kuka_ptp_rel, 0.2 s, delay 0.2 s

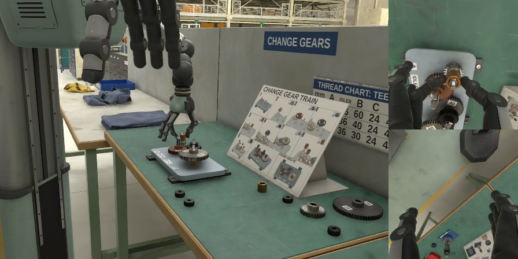R joints -6 123 11 129 -71 27 48, 376 -396 422, 0 0 -100, 0 100 0, 126, tips 0 -75 145, 23 74 147, 0 74 147, -23 74 147. L joints 96 123 -137 118 -53 -22 -60, 134 520 85, -1 0 -100, 76 65 0, 23, tips 0 21 144, 23 -77 145, 0 -19 147, -23 -77 145. Torso joints 937. Base. Camera 553 -763 450, -27 93 -25, 96 28 2

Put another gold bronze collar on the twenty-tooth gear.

R: PTP_REL {A1 -0.24, A2 -0.03, A3 0.00, A4 0.01, A5 0.14, A6 -0.20, A7 0.07}
L: PTP_REL {A1 -0.94, A2 1.08, A3 5.63, A4 3.77, A5 -5.63, A6 0.62, A7 3.95}
L: GRIP(31.0)
L: SET_thumb({thumb_x 0.0, thumb_y 6.4, thumb_z 0.8})
L: SET_index({index_x 0.0, index_y -7.1, index_z -3.1})
L: SET_middle({middle_x 0.0, middle_y -5.6, middle_z 0.0})
L: SET_ring({ring_x 0.0, ring_y -6.4, ring_z -2.9})
SET_torso({t1 1.4})
